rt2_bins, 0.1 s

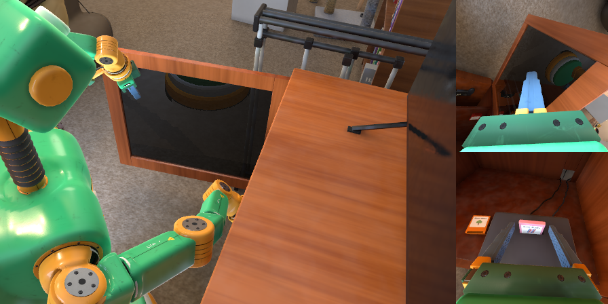R 532 -96 369, 65 -52 -55, -62 -78 0, 74. L 324 447 501, 32 36 -88, -6 93 36, 0. Camera 125 -467 1183, 35 62 -70, 89 -44 5

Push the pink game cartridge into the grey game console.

0 121 133 129 124 122 130 19 128 128 128 128 128 128 255
